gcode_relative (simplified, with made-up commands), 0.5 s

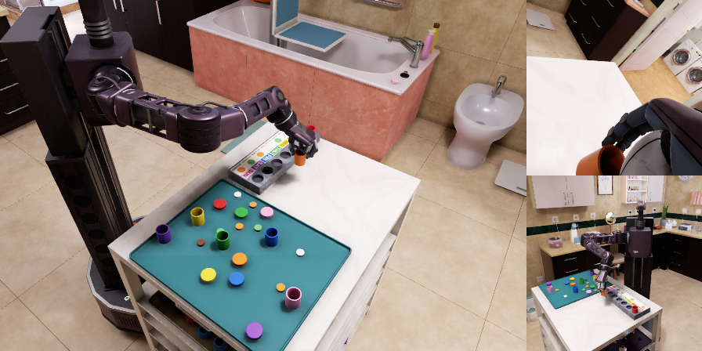R 574 -222 115, 0 1 -100, 95 -30 0, 28, tips 13 15 105, 20 55 105, 5 56 106, -8 36 47, -18 35 43. Base. Camera 300 -1070 823, 14 73 -67, 99 -17 1

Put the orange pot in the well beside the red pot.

G91 G1 X35.1 Y111.3 Z-2.5 A0.0 B0.1 C3.2 S13.1
M100 (thumb) -0.2 -3.5 1.5
M100 (index) 0.0 2.1 0.8
M100 (middle) 0.4 1.2 0.7
